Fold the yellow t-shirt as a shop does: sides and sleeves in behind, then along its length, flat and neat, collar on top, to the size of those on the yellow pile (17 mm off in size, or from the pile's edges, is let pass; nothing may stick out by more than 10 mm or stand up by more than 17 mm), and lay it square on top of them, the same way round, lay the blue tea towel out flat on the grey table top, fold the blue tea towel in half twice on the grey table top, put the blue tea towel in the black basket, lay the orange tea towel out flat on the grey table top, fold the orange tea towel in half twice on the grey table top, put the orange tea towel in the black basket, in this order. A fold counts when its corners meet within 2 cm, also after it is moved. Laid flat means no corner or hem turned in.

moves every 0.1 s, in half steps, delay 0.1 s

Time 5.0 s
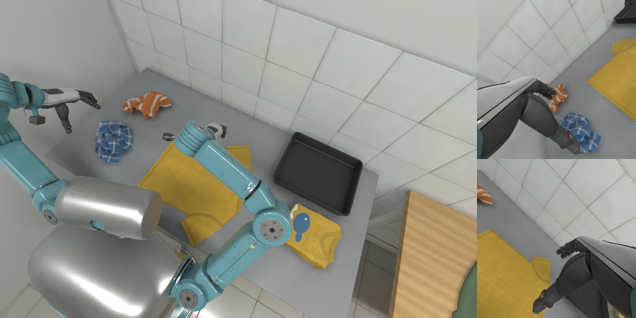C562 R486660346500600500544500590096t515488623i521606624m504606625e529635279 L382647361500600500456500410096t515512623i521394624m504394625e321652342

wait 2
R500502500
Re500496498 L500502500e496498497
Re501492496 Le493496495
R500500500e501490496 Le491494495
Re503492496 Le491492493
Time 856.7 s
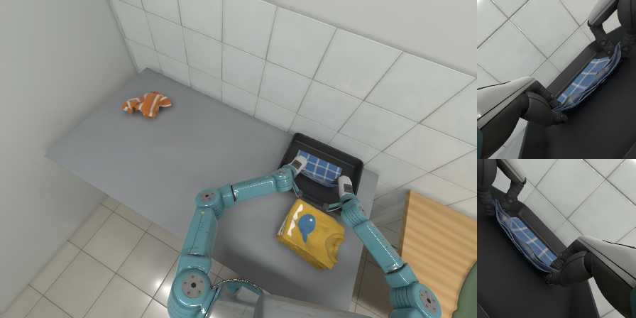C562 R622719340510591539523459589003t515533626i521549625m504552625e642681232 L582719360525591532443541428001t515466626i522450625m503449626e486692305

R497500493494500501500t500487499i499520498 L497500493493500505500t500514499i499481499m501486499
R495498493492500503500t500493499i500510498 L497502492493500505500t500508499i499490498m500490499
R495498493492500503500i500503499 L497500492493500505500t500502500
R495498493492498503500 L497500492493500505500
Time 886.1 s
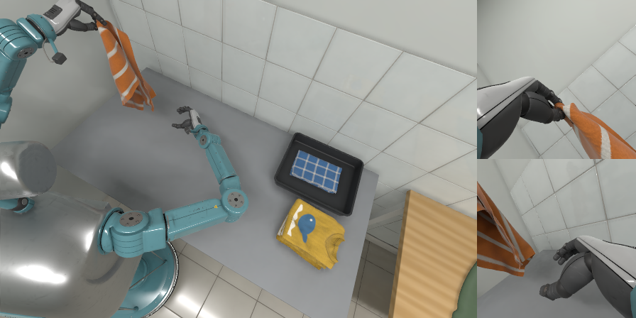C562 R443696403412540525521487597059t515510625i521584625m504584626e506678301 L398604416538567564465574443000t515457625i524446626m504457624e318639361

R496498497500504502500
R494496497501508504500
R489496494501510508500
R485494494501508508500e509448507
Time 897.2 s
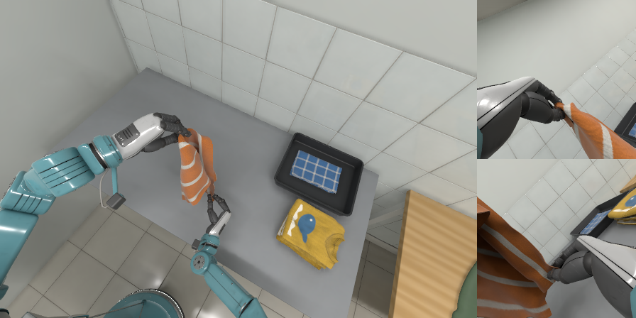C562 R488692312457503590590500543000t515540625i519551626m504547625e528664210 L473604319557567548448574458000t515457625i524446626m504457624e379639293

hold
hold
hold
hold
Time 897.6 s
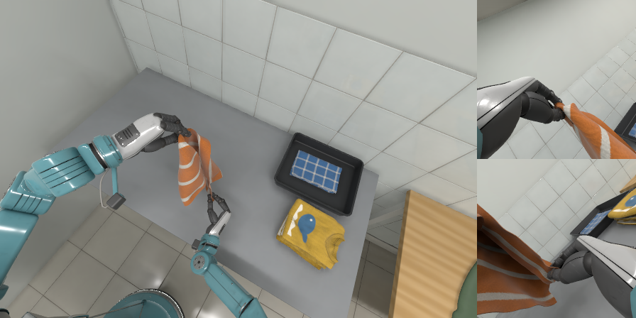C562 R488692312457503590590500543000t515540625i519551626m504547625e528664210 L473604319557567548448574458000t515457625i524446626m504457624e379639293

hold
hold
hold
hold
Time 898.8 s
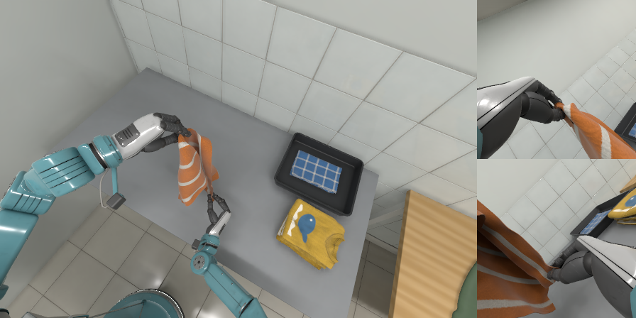C562 R488692312457503590590500543000t515540625i519551626m504547625e528664210 L473604319557567548448574458000t515457625i524446626m504457624e379639293

hold
hold
hold
hold
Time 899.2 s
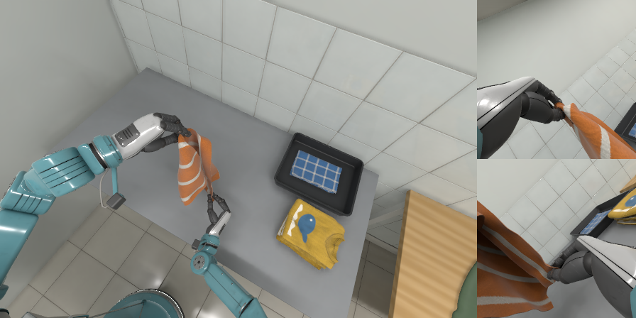C562 R488692312457503590590500543000t515540625i519551626m504547625e528664210 L473604319557567548448574458000t515457625i524446626m504457624e379639293

hold
hold
R500500500500498500500
R502498500498496498500 L498500502
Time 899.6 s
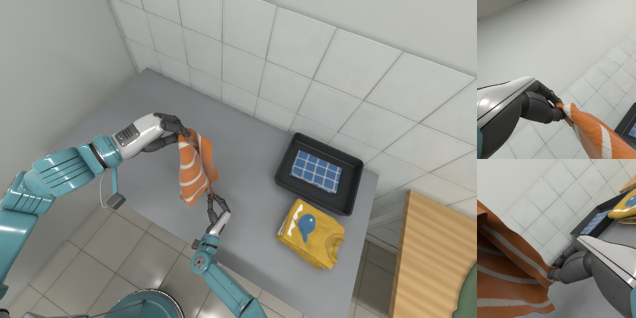C562 R488692312457503590590500543000t515540625i519551626m504547625e528664210 L473604319557567548448574458000t515457625i524446626m504457624e379639293

R504498501498496498500 L497502504
R506498503496494497500 L497502506
R508498503497492495500 L497502508498498502500
R508494503497488493500 L495502507
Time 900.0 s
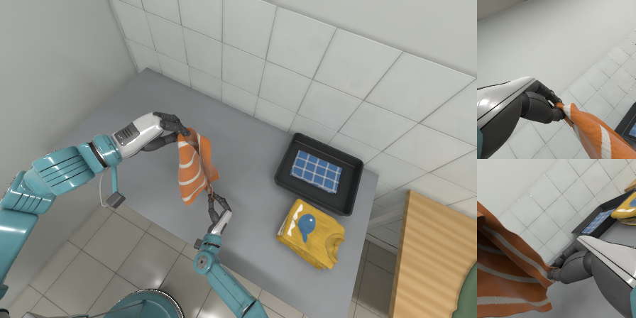C562 R488691312454505589589500546000t515540625i519551626m504547625e529662209 L473604320557567548448575458000t515457625i524446626m504457624e378639294

R510494503495484493500 L495504507
R512494504493482493500 L492504511500498502500
R514492504493482491500 L490506513
R514490504493480491500 L486506512498496502500
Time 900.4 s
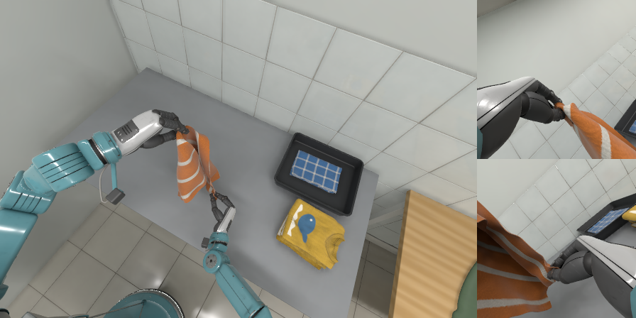C562 R490690313444512582582497557000t515540625i519552626m504547625e531659206 L471605322555568548448573456000t515457625i524446626m504457624e378639294

R514490502491478491500 L484508512
R516490498492478487500 L484508512498498502500
R517488496494480485500 L482508512498498502500
R517488496494482485500 L478508511496498501500
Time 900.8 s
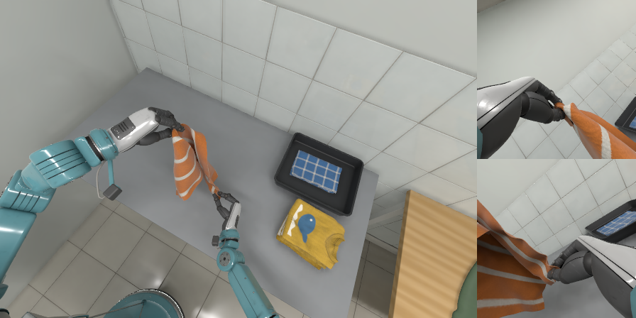C562 R493688313434521572572494569000t515541625i519552626m504547625e533656201 L468607325554569548448572454000t515457625i524446626m504457624e376640295

R515488496494484485500 L476510513
R517486494496486483500 L476510513496500501500
R517486492496486483500 L474510514
R517486492496484483500 L474510512496498501500
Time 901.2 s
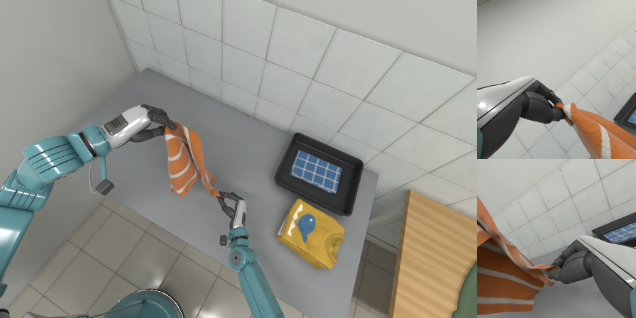C562 R496687311429531564564489576000t515541625i519552626m504547625e534653198 L463609327553571546448570452000t515457625i524446626m504457624e372642296

R517486494496484483500 L474512512496498501500
R517486494494484483500 L476512513
R515484494494486483500 L476512513496500501500
R513484494499490482500 L476512513
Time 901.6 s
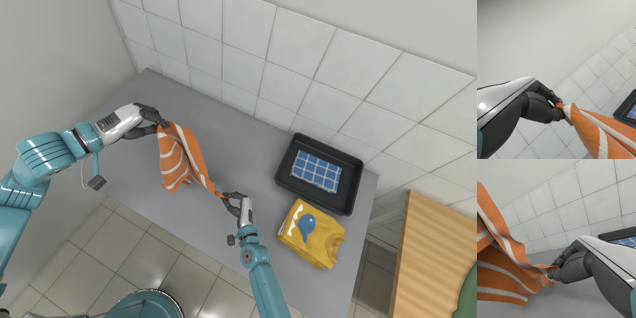C562 R500684309427543553551484584000t515541625i519552626m504547625e535654195 L457611330552573545448569449000t515457625i524446626m504457624e368644297

R513482494501494482500 L478512511496500499500
R513480494503498482500 L478512511496498499500
R511480494503500482500 L478514511
R511478494503498482500 L478514513496500499500
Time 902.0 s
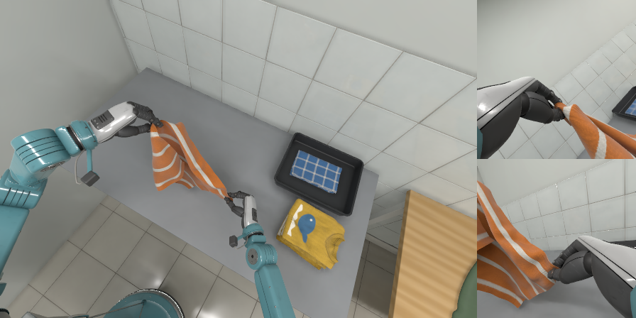C562 R502681308430551550546478586000t515541625i519552626m504547625e536651193 L453614332552574543448567447000t515457625i524446626m504457624e364646298

R511478494501498482500 L478514511
R511478494501500482500 L478514511496500499500e475508502
R509476495503500482500 L480514509
R505484497 L487508506
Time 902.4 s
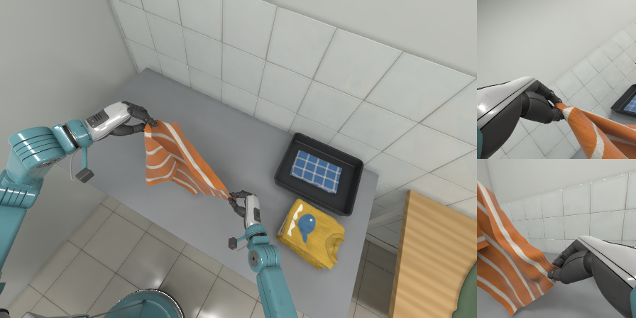C562 R505676307438560551542471586000t514541625i519552626m504547625e535643191 L448617335552575541448566446000t515457625i524446626m504457624e359649299

hold
hold
R500500500
hold
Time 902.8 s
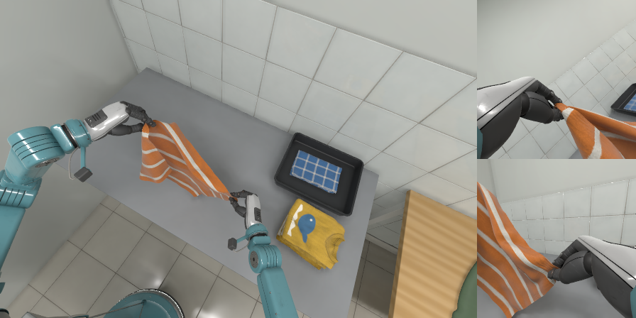C562 R506674306440562551541469586000t514541625i519552626m504547625e534640191 L447618335552575541448566445000t515457625i524446626m504457624e357650299

hold
hold
Re504516499 Le502500500
hold
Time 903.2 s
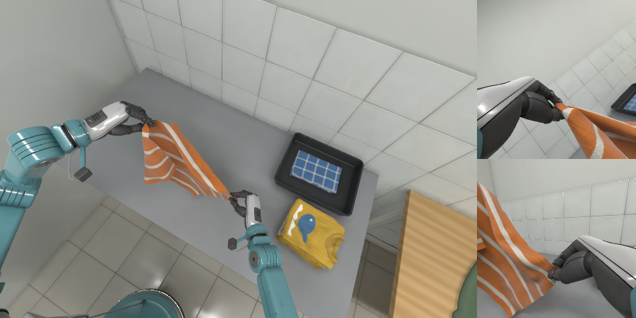C562 R506674306440562551541469586000t514541625i519552626m504547625e534641191 L447618335552575541448566445000t515457625i524446626m504457624e357650299

Re507528497
R500498500500498500500e507532497
Re507538497
Re505538497
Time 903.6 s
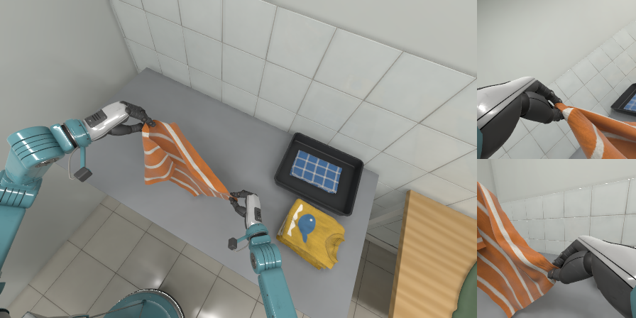C562 R506674306440562550540469586000t514541625i519552626m504547625e536646190 L447618335552575541448566445000t515457625i524446626m504457624e358650299

Re504542499
R500500500e505544497
Re502546500
Re500544502
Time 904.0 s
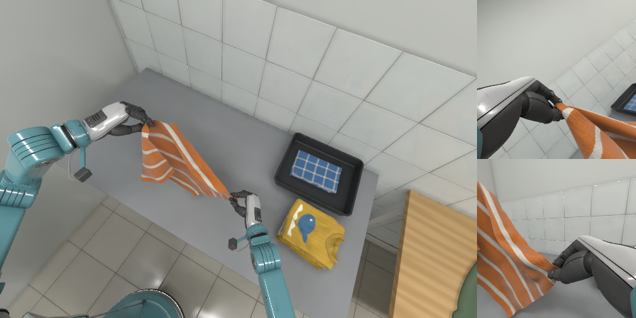C562 R506675306440562550540469586000t514541625i519552626m504547625e537655190 L446618335552575541448566445000t515457625i524446626m504457624e358650299

Re497542504
Re495544505
Re493546505
Re493548507
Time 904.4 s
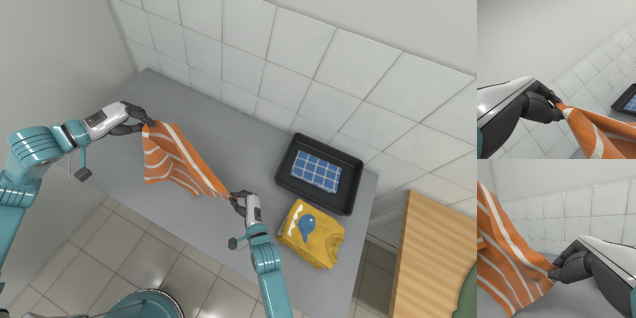C562 R506674306440562550540469586000t514541625i519552626m504547625e536664190 L447618335552575541448566445000t515457625i524446626m504457624e358650299

R500496500500500498500e491544509 L496502501
R504488499501500490500e495520505 L491508507498500500500
R507476495502500484500e500498502 L483512508496498499500
R507474495503500482500 L480516509
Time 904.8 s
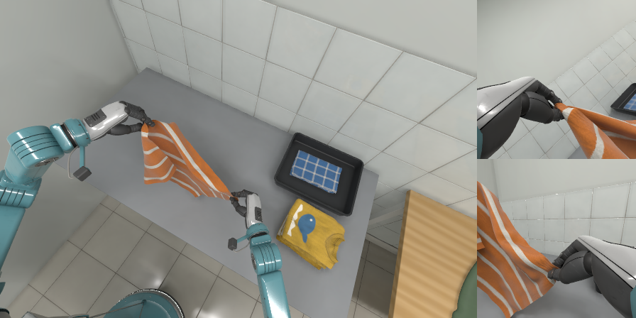C562 R507673306443564551539466586000t514541625i519552626m504547625e535672192 L445619336552575540449566445000t515457625i524446626m504457624e357650299

R507474497501498482500 L482516510496500499500
R505472497501498482500 L484518510
R503472496503500482500 L485518508496500499500
R503474496502502484500 L487518506496500499500
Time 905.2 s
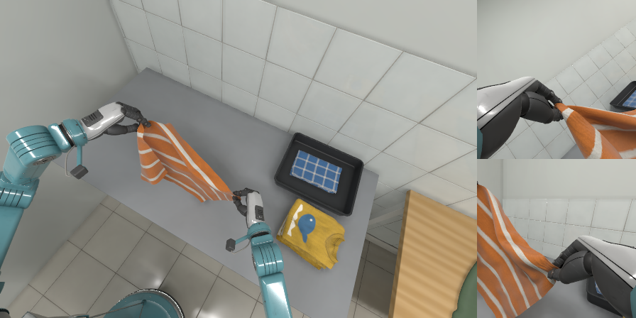C562 R508667305451571551533461586000t514541625i519552626m504547625e535669192 L442623338552576539449564443000t515457625i524446626m504457624e353653299

R502474498502502486500 L487516506496500499500
R500474498502504486500 L487518508496498499500
R500474498504504486500 L487520508496498499500
R500472498504504486500 L487520506496500499500
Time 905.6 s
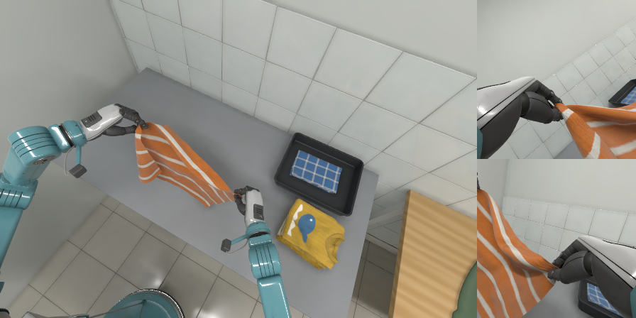C562 R509662305461575554531456584000t514541625i519552626m504547625e535666193 L439627339552577537450563441000t515457625i524446626m504457624e350656299

R502472498502504486500 L487522506496500499500
R500472498502504486500 L489522506494500499500
R500472498502504488500 L489522506494500499500
R500470498502504488500 L489522504496500499500
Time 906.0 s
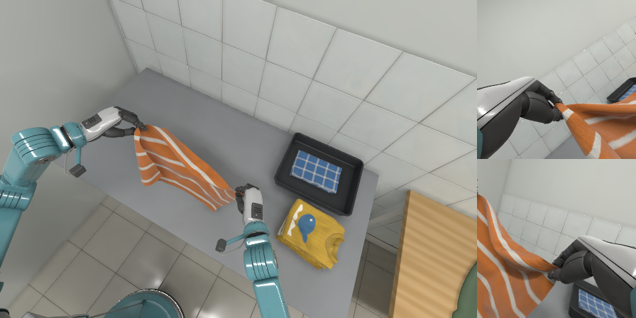C562 R509656304470577556528451582000t514541625i519552626m504547625e535663194 L436631341553578534450561438000t515457625i524446626m504457624e347659299

R500470498502504486500 L489520504496500499500
R500472498502504486500 L491522505496500499500
R498474500502504488500 L493522505496500499500
R498474500504504488500 L493522505496498499500
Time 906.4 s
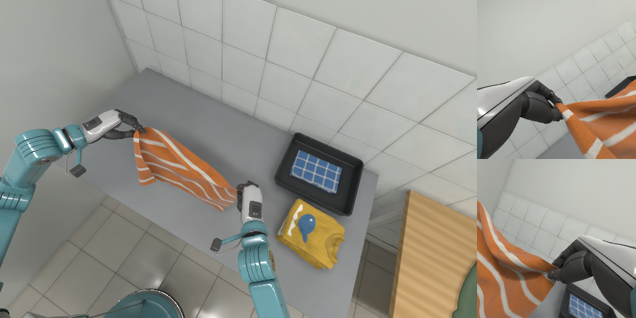C562 R510650304479579558526447581000t514541625i519552626m504547625e535660195 L434636341553578532451560437000t515457625i524446626m504457624e345662299

R498476500501504490500 L493518503496498499500
R498478500501504490500 L496516501e486504498
R500482500501502492500 L496516501498500500500
R500486500501502494500 L495512503498500500500
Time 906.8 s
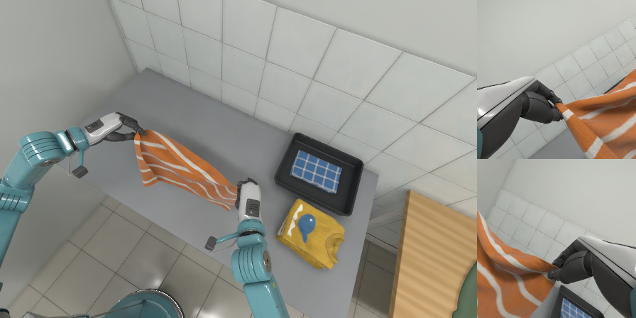C562 R510645304487579560524444579000t514541625i519552626m504547625e535657197 L433640342553579531452558435000t515457625i524446626m504457624e342664298

R500488500501502494500 L498510502
R498492500 L500508500498500500500
R498494500500500498500 L500506500
R500496500500500498500
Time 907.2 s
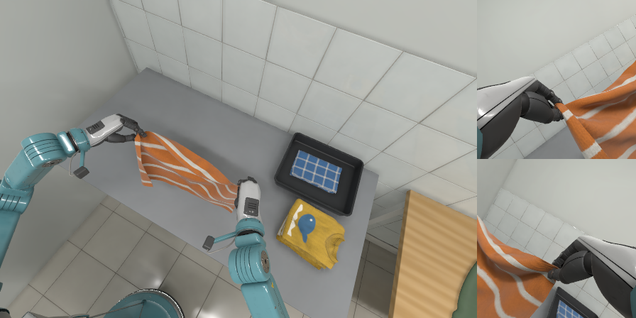C562 R510643304490579560523443579000t514541625i519552626m504547625e534656198 L432642342554579530452558434000t515457625i524446626m504457624e341666298

R500496500
hold
hold
hold
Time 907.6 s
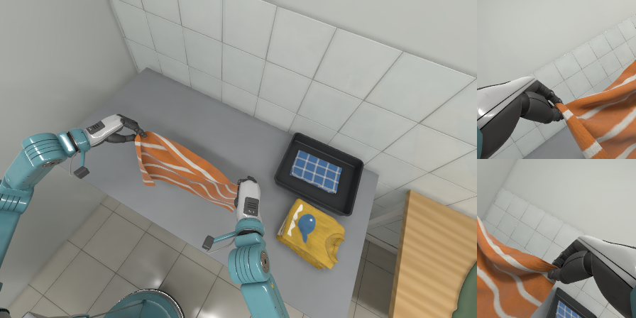C562 R510642304490579560523443579000t514541625i519552626m504547625e534655198 L432642342554579530452558434000t515457625i524446626m504457624e341666298

hold
hold
R502500500
hold
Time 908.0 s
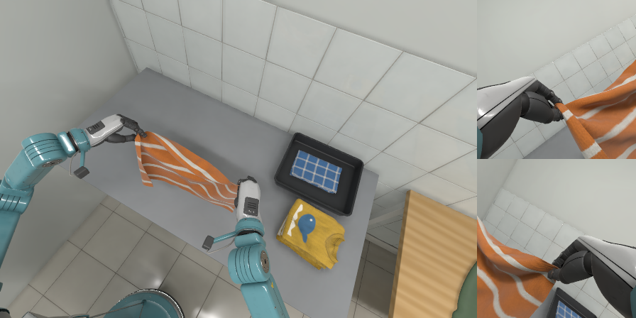C562 R510642304490579560523443579000t514541625i519552626m504547625e534655198 L432642342554579530452558434000t515457625i524446626m504457624e341666298

hold
hold
hold
hold
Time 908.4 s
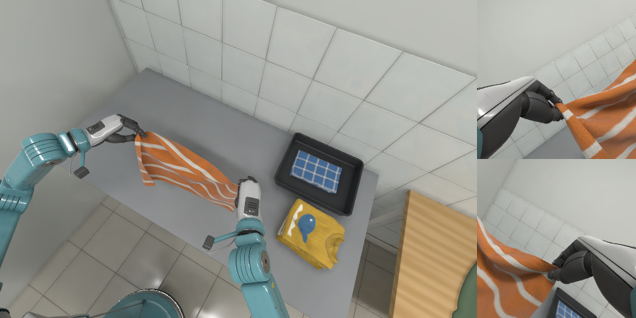C562 R510642304490579560523443579000t514541625i519552626m504547625e534655198 L432642342554579530452558434000t515457625i524446626m504457624e341666298

hold
hold
hold
hold
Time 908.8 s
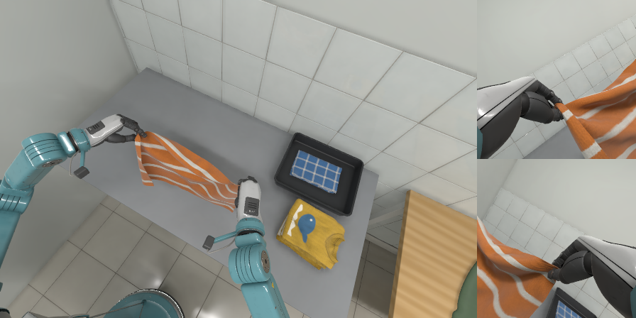C562 R510642304490579560523443579000t514541625i519552626m504547625e534655198 L432642342554579530452558434000t515457625i524446626m504457624e341666298

hold
hold
hold
hold
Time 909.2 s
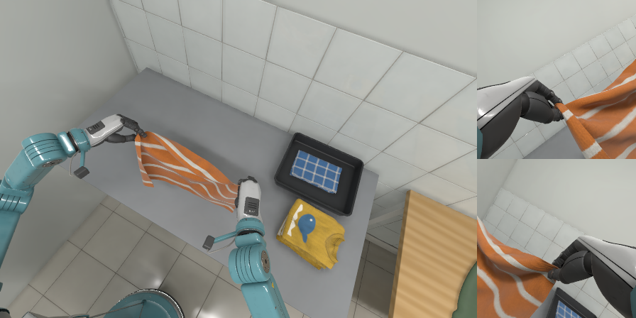C562 R510642304490579560523443579000t514541625i519552626m504547625e534655198 L432642342554579530452558434000t515457625i524446626m504457624e341666298

hold
R498494500502500498500e500492498 L498506500498500500500
R498488502502502498500 L498514502494502497500
R496474501503504496500 L500526502491502495500
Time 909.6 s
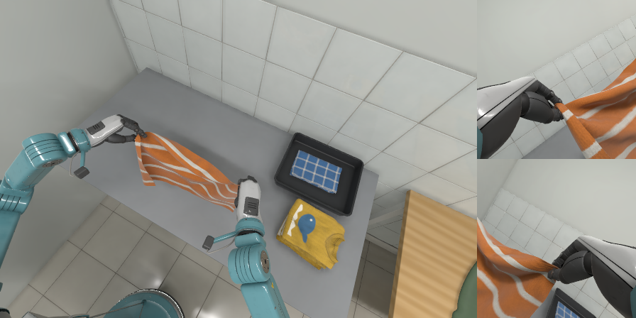C562 R510641304491579561523442578000t514541625i519552626m504547625e534655198 L432643342554579529452557433000t515457625i524446626m504457624e341666298

R493460503501504492500 L502540502487502492500
R492446503504504488500 L504550501484502487500
R487442504504506488500 L506556499480504485500
R485440506504506488500 L511558496478504485500
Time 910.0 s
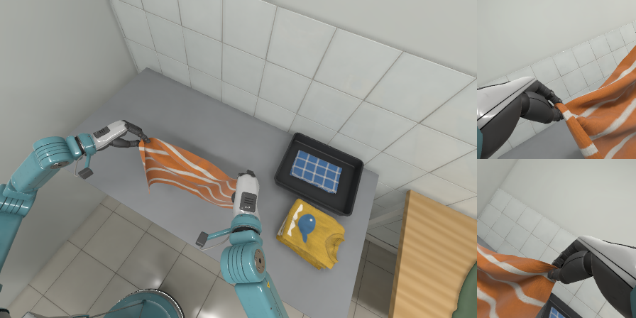C562 R509632305498578563521439577000t514541625i519552626m504547625e533651201 L433652342560578519455553429000t515457625i524446626m504457624e339671297

R481442507504506488500 L513556496478504485500
R481444507506508487500 L517552494478504485500
R479446507506508487500e481462519 L519550495478504487500
R478450509506506489500 L519546493478504487500
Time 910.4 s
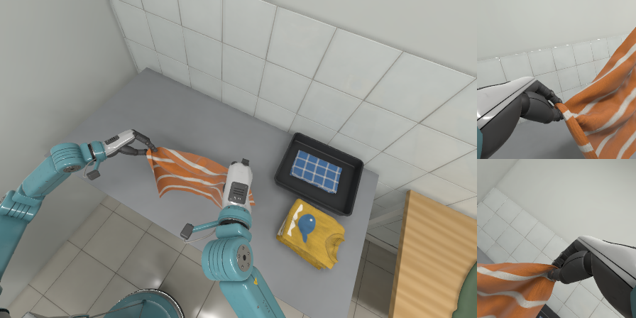C562 R506621306506576564520436574000t514541625i519552626m504547625e529644207 L436662341568573507457547423000t515457625i524446626m504457624e338680294

R476452511504506488500 L520540491478502485500
R474454512504506488500 L524538489478502485500
R472456512505504491500 L530536486478502485500
R470460514505504491500 L537534483480502487500
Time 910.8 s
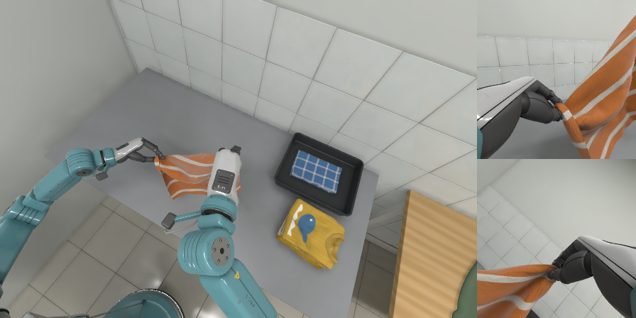C562 R500610309517573567517431571000t514541625i519552626m504547625e524636211 L442672338576564492461537416000t514457625i524446626m504457624e339687292

R465460515503504490500 L541532482480500487500
R461462518503504490500 L545528480480500485500
R461466518503504490500 L548526477480502485500
R465472517503504492500 L546522478482502487500
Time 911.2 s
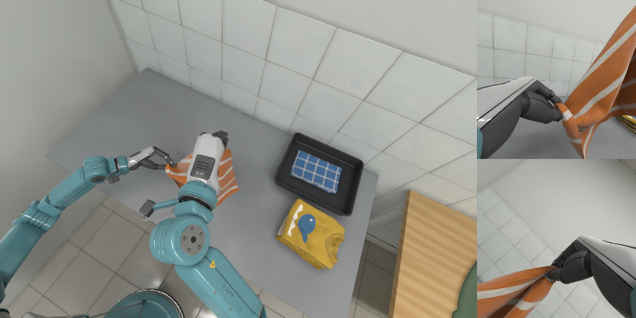C562 R493601313523570568515428568000t514541625i519552626m504547625e517630217 L451678334583554483463528411000t514457625i524446626m504457624e345694290

R470478514503504494500 L539516482485500492500
R478486509503502496500 L528510488491500495500
R487492506503502496500 L515506492495500495500
L507502497
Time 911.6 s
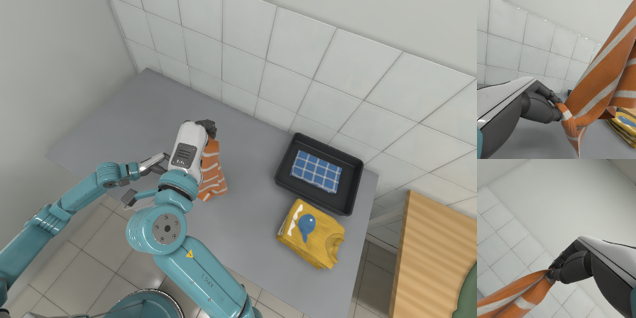C562 R487597315527568568513427567000t514541625i519552626m504547625e511626221 L458680330585547477464521409000t514457625i524446626m504457624e352698288

hold
hold
hold
hold
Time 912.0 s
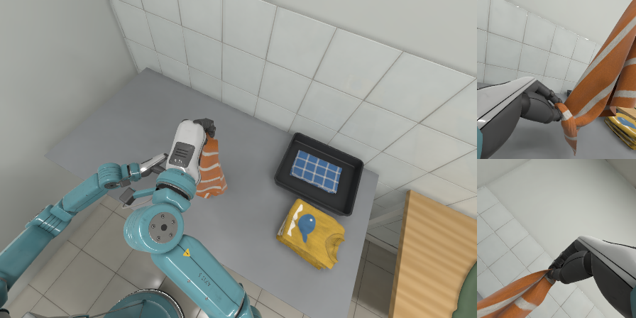C562 R487597316529567569513426566000t514541625i519552626m504547625e510625222 L459681330586546477465521409000t514457625i524446626m504457624e352698288

Lt503479491i496514494m500502498
Lt502495497i498501498m499490501
Lt501520501i499482500m499473503
Lt502531501i499477500m498464504
